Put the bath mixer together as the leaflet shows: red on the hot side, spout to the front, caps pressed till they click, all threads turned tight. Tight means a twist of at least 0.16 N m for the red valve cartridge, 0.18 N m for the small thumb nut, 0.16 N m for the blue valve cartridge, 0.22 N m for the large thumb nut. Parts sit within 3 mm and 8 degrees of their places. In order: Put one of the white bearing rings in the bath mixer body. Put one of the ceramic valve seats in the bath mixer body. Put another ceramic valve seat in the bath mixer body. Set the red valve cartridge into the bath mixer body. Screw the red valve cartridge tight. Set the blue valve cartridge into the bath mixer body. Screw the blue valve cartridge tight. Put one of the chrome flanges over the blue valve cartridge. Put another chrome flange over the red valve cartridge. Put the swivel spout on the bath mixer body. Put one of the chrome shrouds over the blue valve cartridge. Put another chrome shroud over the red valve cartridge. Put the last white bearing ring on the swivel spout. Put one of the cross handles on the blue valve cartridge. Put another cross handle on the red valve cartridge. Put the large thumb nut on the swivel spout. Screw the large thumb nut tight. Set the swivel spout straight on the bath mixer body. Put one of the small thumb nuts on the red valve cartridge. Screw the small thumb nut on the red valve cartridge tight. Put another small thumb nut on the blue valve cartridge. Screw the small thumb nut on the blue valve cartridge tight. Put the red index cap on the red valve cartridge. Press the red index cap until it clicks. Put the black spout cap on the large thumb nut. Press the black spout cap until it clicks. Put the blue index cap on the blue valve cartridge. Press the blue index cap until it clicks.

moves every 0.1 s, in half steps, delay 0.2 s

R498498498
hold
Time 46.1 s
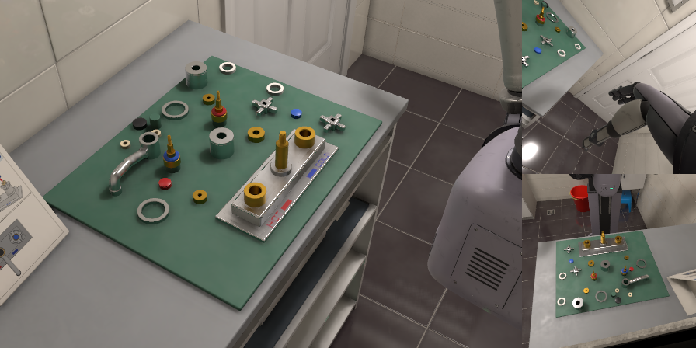C544 R590640522500600500422500562081t513490603i518589604m503590605r489590602e581580444

Ri501500500r500491501
Rm501500500r500464495
Ri502500500m502500500r502446473
Rr502456456
Rr502479460
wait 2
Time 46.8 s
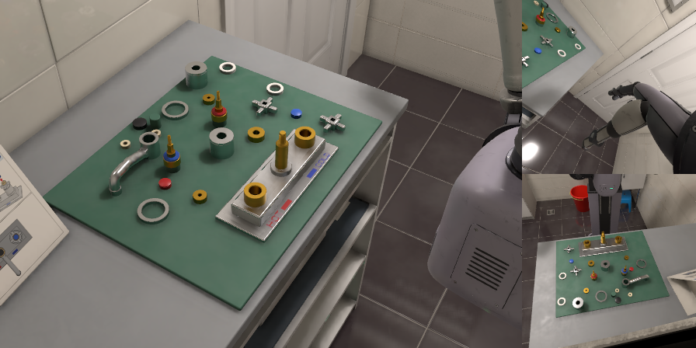C544 R590640522500600500422500562081t513490603i520589604m505590605r491533563e581580443

Rr500500497
R500504498
R500518498e502518502
R500536498e502536502
R498554498e500550502
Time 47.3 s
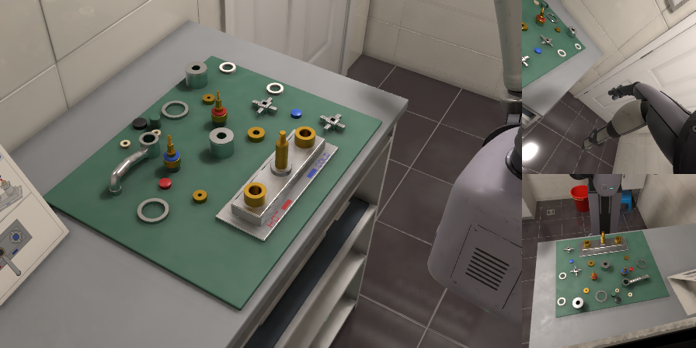C544 R590642522500600500422500562081t513489603i520589604m505590605r491533555e581581444

R498558498e502552502
R498554498e502552502
R498550498e502552500
R498542498e500552500
R498528500e500544498
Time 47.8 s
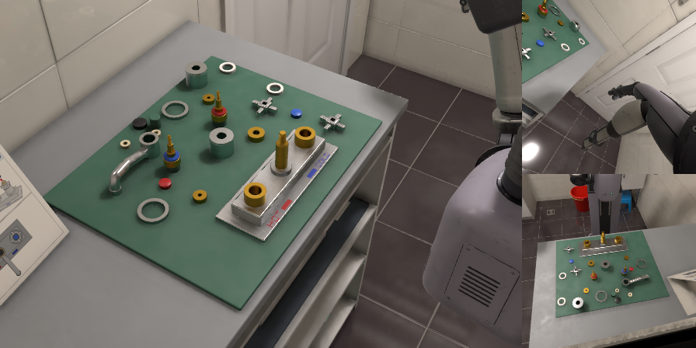C544 R590653522500600500422500562081t513489603i520589604m505590605r491533555e581592444

Re500526500
R500502498
hold
hold
hold
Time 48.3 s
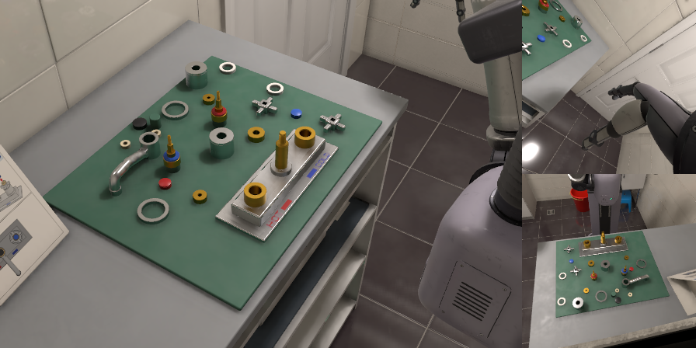C544 R590657522500600500422500562081t513489603i520589604m505590605r491533555e581597443

hold
B500501505
B500504519
B501507538
B501510554
B501511563
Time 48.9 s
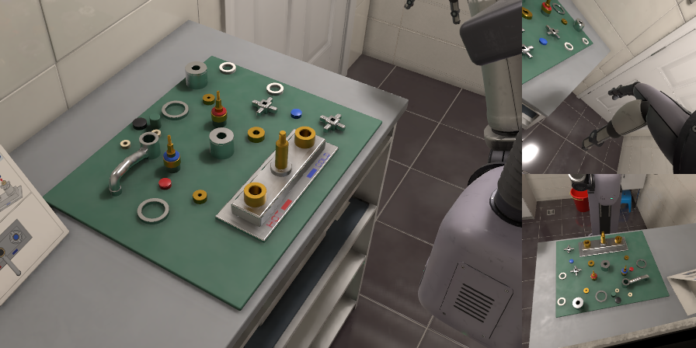C544 R578657520500600500417500556081t513489603i520589604m505590605r491533555e577597442

B500512564
B500511559
B500508547
B501505529
hold
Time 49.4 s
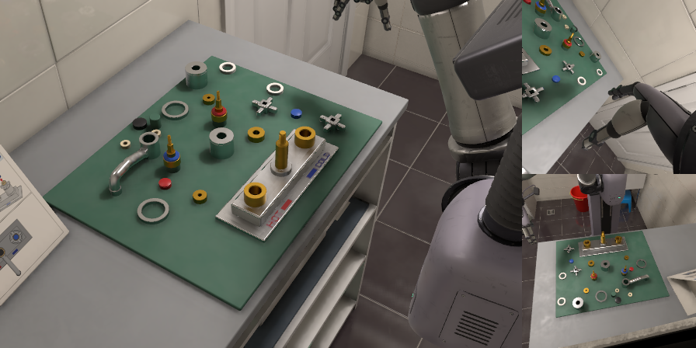C544 R547657511500600500408500540081t513489603i520589604m505590605r491533555e558597433

hold
hold
hold
hold
hold
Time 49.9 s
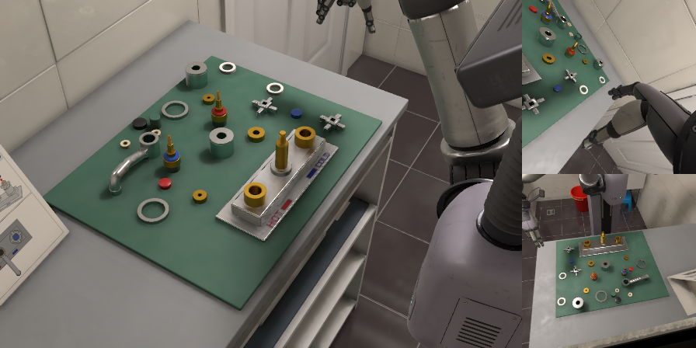C544 R544657510500600500407500538081t513489603i520589604m505590605r491533555e557597432

hold
R484512500500492500500t500506501i500491501m500493500
R465526502500484500500t500512501i500485501m500488500
R443550507500476500500t500512501m500488500
R430566509500470500500t500510500i500496500m500490500
R422578511500466500500t500505500i500497500m500495500e476540550
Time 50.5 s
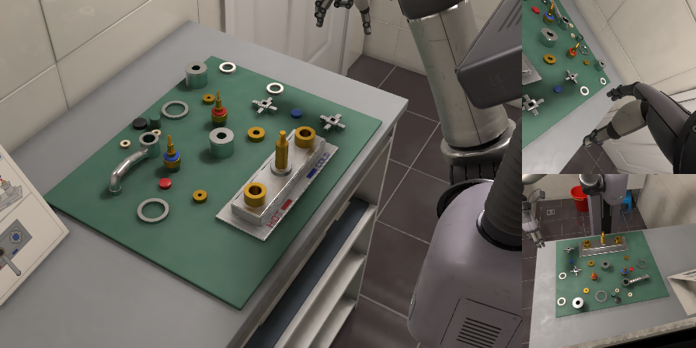C544 R541660510500600500406500533069t513498605i520577606m505581605r491533555e556599435

R418582510502464500500t500504500m500499500e473548553
R416582510502462500500t500513500i500492500m500495500r500501498e472556553
R418582510502464500500t500505500i500499500m500498500r500501500e473562553
R422580509500466500500t500498500i500501500m500499500e473566553
R430578509500470502500t500494500r500500501e477566548
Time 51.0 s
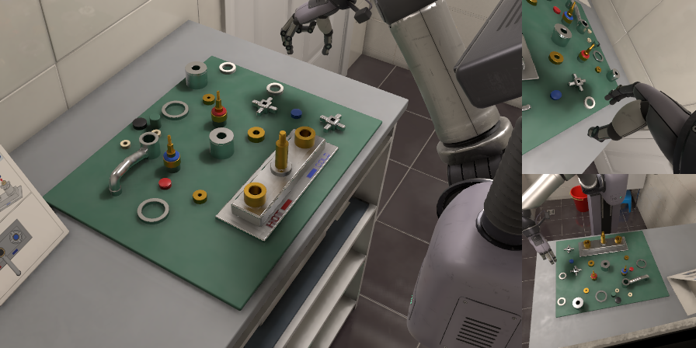C544 R523677513501600500400501507049t513510605i520570605m505573605r491534554e551609446

R448566504500476502500
R467552503502484502500
R484530500
hold
hold
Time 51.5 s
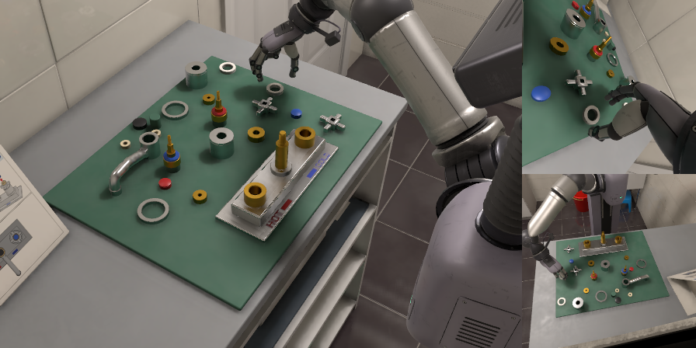C544 R511692515500600500401500488054t513506605i520573605m505573605r491534555e547620454

R501498496500500500500
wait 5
R500496498
R501494496
hold
hold
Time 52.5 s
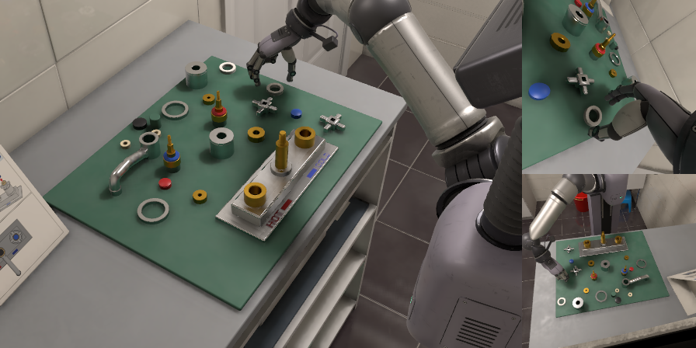C544 R511692515500600500401500488055t513506605i520573605m505573605r491534555e547620454

R500498498
hold
R500500498
R500512498
R501524496
R501528496
R502524498
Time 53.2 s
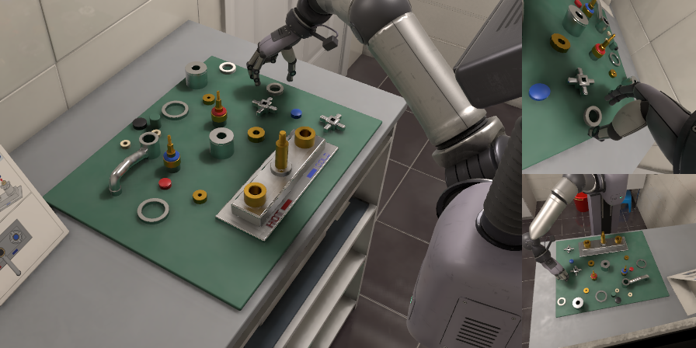C544 R511693514500600500401500488055t513506605i520573605m505573605r491534555e547621454

R502516498
R500512498
hold
hold
R503502497
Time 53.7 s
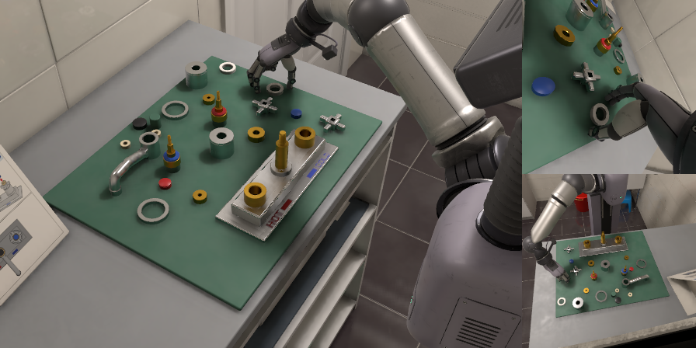C544 R511698514500600500401500488054t513506605i520573605m505573605r491534555e547622455

R505500495
hold
hold
hold
hold
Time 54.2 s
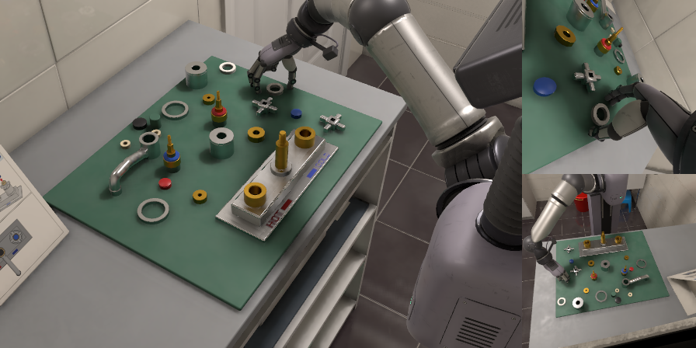C544 R511698514500600500401500488055t512506605i520573605m505574605r491534555e547621455

Rt500504500i500496500m501496500
Rt500512500i500488500m501488500
hold
Rt500511500i500488500m500488500
Rt500510500i500494500m500495500
Rt500506500i500495500m500495500
Rt501501499i500498499m500499500
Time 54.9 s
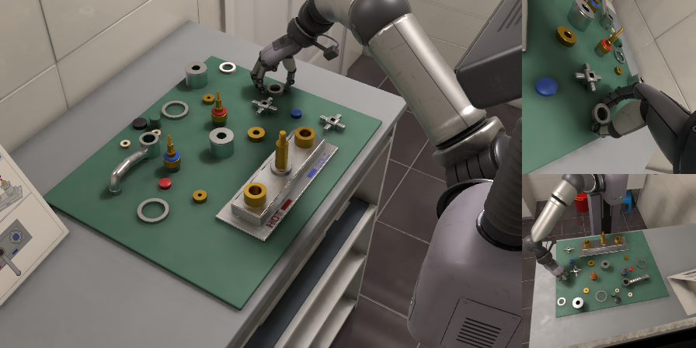C544 R512697514500600500401500488033t512514605i520560606m506560605r491534555e547621455

Rt501506498i500495499m500497499r500500499
Rt501512497i499493498m500496498r500500497
Rt501516497i499492498m499495498
hold
R500494498i499491498m500494498r500500498
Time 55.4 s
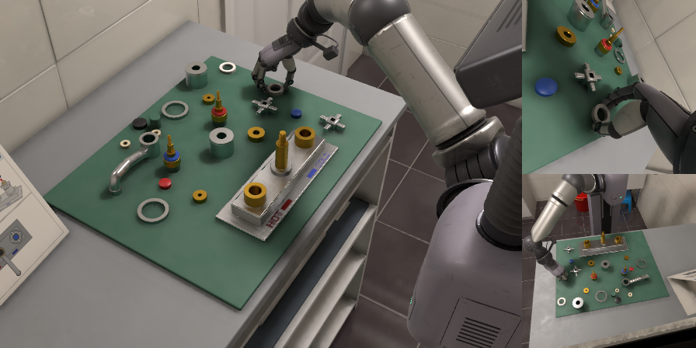C544 R511698514500600500401500488030t512516604i520558605m506559605r491534554e547621455

R500488498r500500498
R500480498r500500498
R500472498
R500466498m499495499r500501498
R500466498e498490491
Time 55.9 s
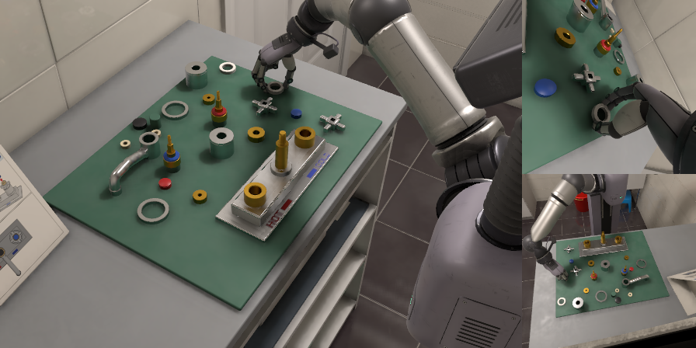C544 R511696514500600500401500488029t512516604i520558605m506558604r491534551e547620454

R500474498
Rt502514497r500501498
hold
hold
R501488480500490500500
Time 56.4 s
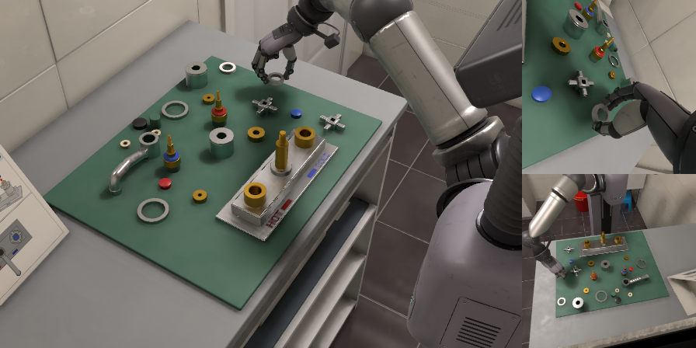C544 R511691514500600500401500488029t512516604i520558605m505558605r491536548e547619453

R502474457500480500500
R500460426500466500500
R501454404500456500500
R502452392500450500500e499448440
R502450385500446500500e499452434
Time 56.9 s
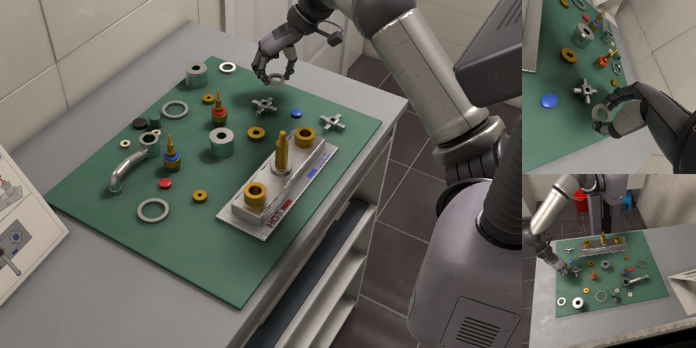C544 R511686504500600500404500471029t512516604i520558605m505558605r491536547e548612447

R502450384500446500500e500454430
R502450382498444498500
R502450382498444498500
R502450382498444498500
R500450381498444500500e511466425
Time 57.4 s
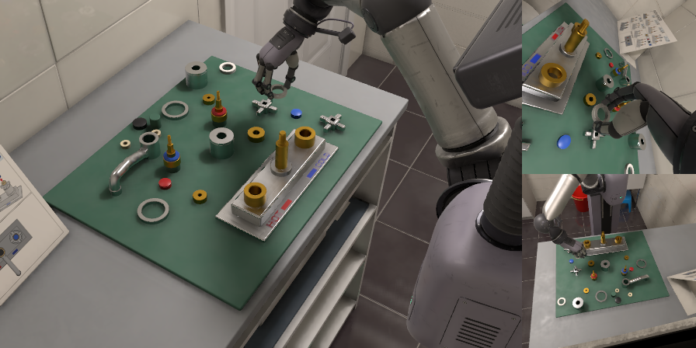C544 R512675479500600501423500436029t512516604i520558605m505558605r491536547e548602432

R502450384498444500500e509472424
R502454385498446500500e511476425
R502462392498450500500e514480431
R500476410498458500500e511486443
R501490431500468500500
